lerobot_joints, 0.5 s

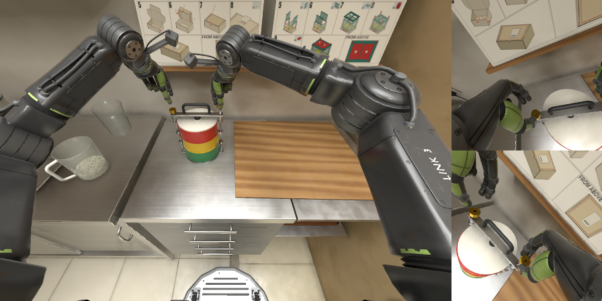R joints 103 9 -89 65 76 -70 44, 623 27 251, 0 1 -100, 96 27 0, 17, tips 15 29 124, 23 59 125, 6 62 125, -10 43 56, -22 41 51. L joints 90 37 -64 84 59 -88 60, 622 202 276, 6 -19 -98, -96 -28 -1, 35, tips 15 -22 125, 24 -72 125, 7 -72 125, -10 -40 66, -21 -39 60. Torso joints 440. Base. Head 0 46. Camera 106 1 540, 69 0 -72, 0 -100 0
{"right_j1.pos": 103.5, "right_j2.pos": 9.2, "right_j3.pos": -89.1, "right_j4.pos": 65.2, "right_j5.pos": 76.0, "right_j6.pos": -70.1, "right_j7.pos": 44.1, "right_grip.pos": 17, "right_thumb_x.pos": 14.7, "right_thumb_y.pos": 28.6, "right_thumb_z.pos": 124.2, "right_index_x.pos": 23.4, "right_index_y.pos": 58.7, "right_index_z.pos": 125.2, "right_middle_x.pos": 6.0, "right_middle_y.pos": 61.7, "right_middle_z.pos": 125.5, "right_ring_x.pos": -9.8, "right_ring_y.pos": 43.0, "right_ring_z.pos": 55.8, "right_little_x.pos": -21.7, "right_little_y.pos": 41.4, "right_little_z.pos": 50.8, "left_j1.pos": 90.3, "left_j2.pos": 37.1, "left_j3.pos": -63.9, "left_j4.pos": 83.5, "left_j5.pos": 59.3, "left_j6.pos": -87.9, "left_j7.pos": 59.8, "left_grip.pos": 36, "left_thumb_x.pos": 15.0, "left_thumb_y.pos": -22.0, "left_thumb_z.pos": 124.5, "left_index_x.pos": 23.6, "left_index_y.pos": -71.7, "left_index_z.pos": 125.3, "left_middle_x.pos": 6.6, "left_middle_y.pos": -72.2, "left_middle_z.pos": 125.3, "left_ring_x.pos": -9.7, "left_ring_y.pos": -40.3, "left_ring_z.pos": 66.3, "left_little_x.pos": -20.9, "left_little_y.pos": -39.3, "left_little_z.pos": 59.7, "t1.pos": 439.9, "forward.pos": 0.0, "left.pos": 0.0, "turn_left.pos": 0.0, "pan.pos": 0.0, "tilt.pos": 45.8}

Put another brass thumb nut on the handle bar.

{"right_j1.pos": 102.6, "right_j2.pos": 9.5, "right_j3.pos": -90.5, "right_j4.pos": 67.7, "right_j5.pos": 73.3, "right_j6.pos": -69.5, "right_j7.pos": 45.6, "right_grip.pos": 2, "right_thumb_x.pos": 15.2, "right_thumb_y.pos": 41.7, "right_thumb_z.pos": 120.9, "right_index_x.pos": 22.5, "right_index_y.pos": 53.2, "right_index_z.pos": 123.5, "right_middle_x.pos": 5.5, "right_middle_y.pos": 54.0, "right_middle_z.pos": 122.6, "right_ring_x.pos": -9.9, "right_ring_y.pos": 43.3, "right_ring_z.pos": 55.6, "right_little_x.pos": -21.0, "right_little_y.pos": 40.5, "right_little_z.pos": 51.5, "left_j1.pos": 90.3, "left_j2.pos": 37.1, "left_j3.pos": -63.9, "left_j4.pos": 83.5, "left_j5.pos": 59.3, "left_j6.pos": -87.9, "left_j7.pos": 59.8, "left_grip.pos": 36, "left_thumb_x.pos": 15.1, "left_thumb_y.pos": -21.7, "left_thumb_z.pos": 124.6, "left_index_x.pos": 22.9, "left_index_y.pos": -71.9, "left_index_z.pos": 125.6, "left_middle_x.pos": 6.8, "left_middle_y.pos": -71.7, "left_middle_z.pos": 125.4, "left_ring_x.pos": -9.9, "left_ring_y.pos": -40.8, "left_ring_z.pos": 66.3, "left_little_x.pos": -21.5, "left_little_y.pos": -39.3, "left_little_z.pos": 59.6, "t1.pos": 439.9, "forward.pos": 0.0, "left.pos": -0.2, "turn_left.pos": 0.0, "pan.pos": 0.0, "tilt.pos": 45.8}
